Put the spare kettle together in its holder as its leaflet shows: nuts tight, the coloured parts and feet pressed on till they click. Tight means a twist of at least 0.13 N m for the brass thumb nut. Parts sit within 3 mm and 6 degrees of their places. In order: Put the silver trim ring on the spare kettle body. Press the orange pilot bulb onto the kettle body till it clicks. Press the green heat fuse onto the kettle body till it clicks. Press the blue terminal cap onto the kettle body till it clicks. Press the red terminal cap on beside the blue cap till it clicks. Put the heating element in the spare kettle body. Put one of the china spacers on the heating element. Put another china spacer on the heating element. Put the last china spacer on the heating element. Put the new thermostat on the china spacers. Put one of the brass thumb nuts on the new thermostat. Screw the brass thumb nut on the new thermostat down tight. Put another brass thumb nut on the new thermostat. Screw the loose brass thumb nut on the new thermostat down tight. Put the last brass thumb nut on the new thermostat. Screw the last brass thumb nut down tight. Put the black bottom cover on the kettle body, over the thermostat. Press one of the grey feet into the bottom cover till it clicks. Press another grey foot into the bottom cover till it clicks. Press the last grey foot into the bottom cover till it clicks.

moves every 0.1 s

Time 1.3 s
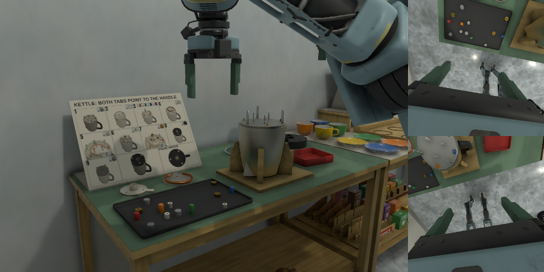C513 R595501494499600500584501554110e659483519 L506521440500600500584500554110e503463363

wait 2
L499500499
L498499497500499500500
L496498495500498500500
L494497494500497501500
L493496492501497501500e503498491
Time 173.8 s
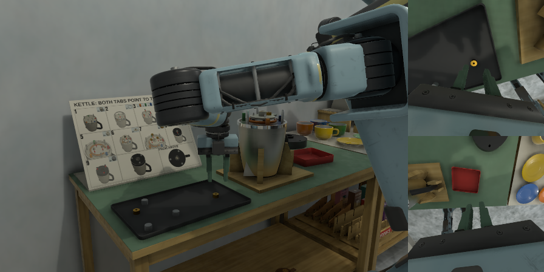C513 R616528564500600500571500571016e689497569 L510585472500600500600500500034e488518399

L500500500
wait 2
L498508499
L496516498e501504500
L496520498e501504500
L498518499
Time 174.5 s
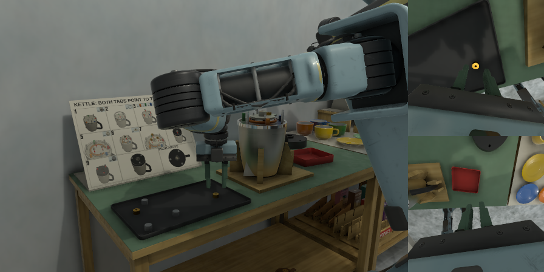C513 R616528563500600500571500571016e689497569 L508591472500600500600500500034e489520399

L500517500
L500514500
L500508500
hold
L500500500
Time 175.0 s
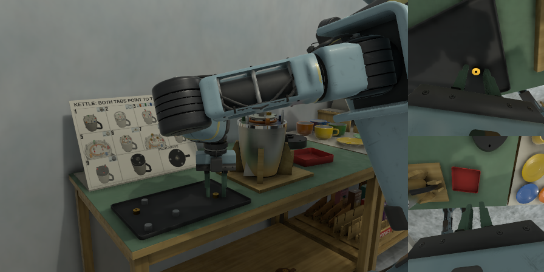C513 R616528563500600500571500571016e689497569 L508596472500600500600500500034e489522399

L500500500500500500476
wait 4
L500500500500500500493
hold
hold
L500489500
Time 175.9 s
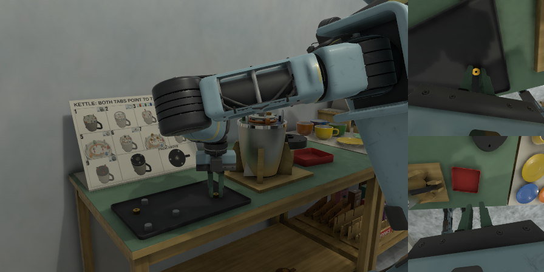C513 R616528564500600500571500571016e689497569 L508597472500600500600500500016e489522399

L501477502500499500500
L505464506500497500500
L511456511500494500500
L516452516500492500500e497481517
L519453518500490500500e497478521
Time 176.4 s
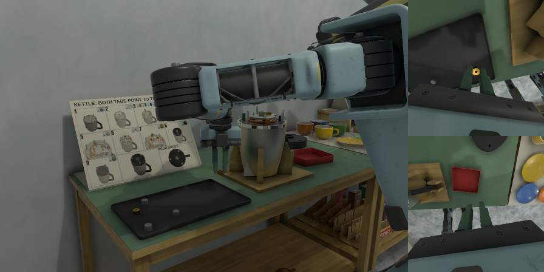C513 R616528563500600500571500571016e689497569 L513577476500600500600500508016e488515402

L520454519500490500500
L520454520500490499500
L520454520500490499500
L519454520500489500500
L519454520500489500500
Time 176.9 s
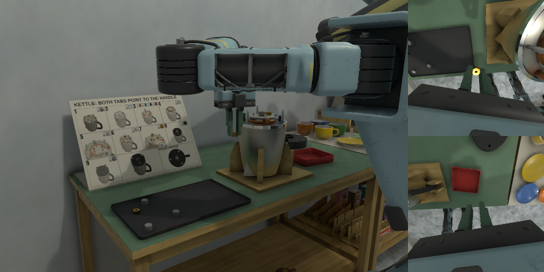C513 R616528564500600500571500571016e689497569 L523552486500600500596500528016e488505416

L521454520500489500500e507473528
L524463523500488500500e510475532
L528473527500486500500e513480536
L533486531499483499500e516487540
L534496532500482500500
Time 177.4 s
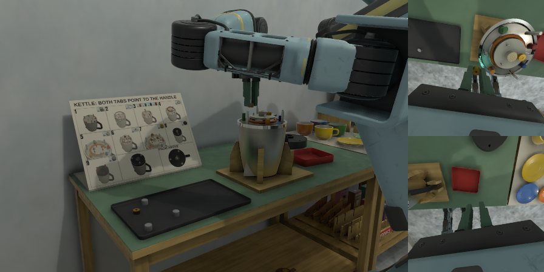C513 R616528563500600500571500571016e689497569 L538535499500600500586500551016e495493435

L530504529500484500500
L524509523500487500500
L515514514501492500500
L506516505501497500500
L501511501
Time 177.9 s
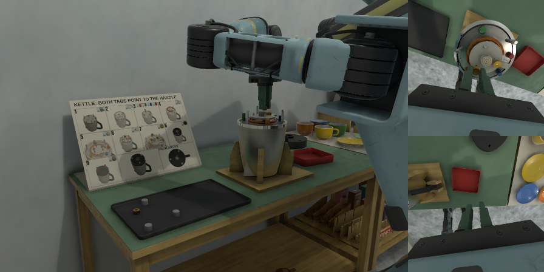C513 R616528564500600500571500571016e689497569 L549540509500600500574500567016e501494448

L500504500
hold
hold
hold
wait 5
L500502500
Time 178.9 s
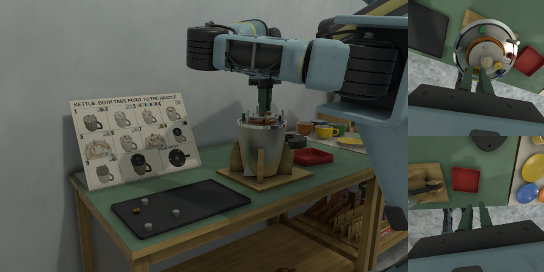C513 R616528564500600500571500571016e689497569 L549541509500600500574500567016e501495448

L501503499
L501503499
L501503500
L501505500
L500506500
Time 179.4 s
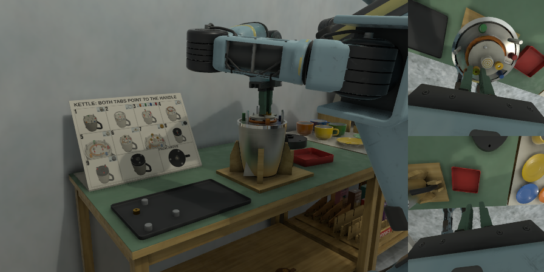C513 R616528564500600500571500571016e689497569 L550543508500600500574500567016e501496448

L500505500
L500505500
L500505500
L500506500
L500500500
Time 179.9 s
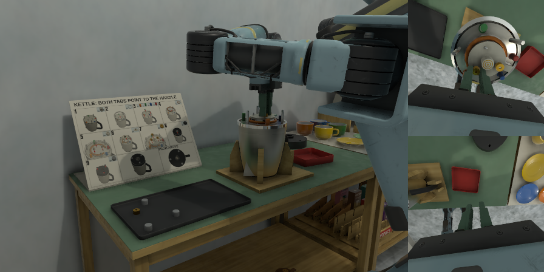C513 R616528563500600500571500571016e689497569 L550544508500600500574500567016e501497448

hold
hold
hold
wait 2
L500500500500504500505
L500500500500523500500
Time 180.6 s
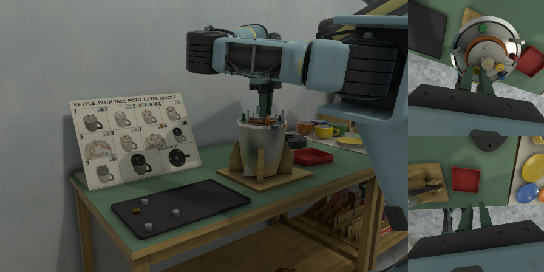C513 R616528564500600500571500571016e689497569 L550544508500600500576500565016e501497448

L500500500500544500500
L500500500500554499500
L500500500500555499500e499503499
L500500500501555499500
L500500500501551499500
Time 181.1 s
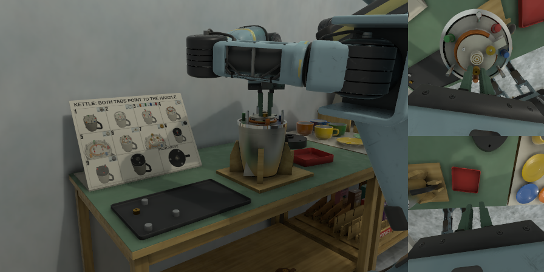C513 R616528564500600500571500571016e689497569 L549544508500600499598500478016e501500448

L500500500500536499500
L501500500500516500515
L501500500500485500505e499496498
L500500500500458500500
L499500500499446501500
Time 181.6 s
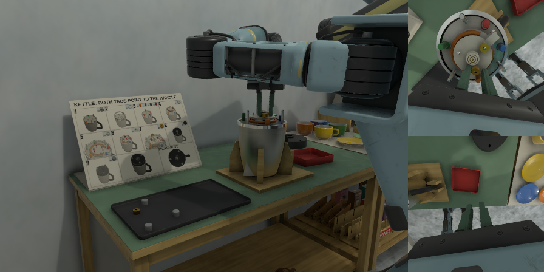C513 R616528564500600500571500571016e689497569 L550544508500600500597500475021e501500448

L500500500499445501500
L500500500500445500500e500494499
L500500500500449500500
L500500500500464500500
L500500500500484500491
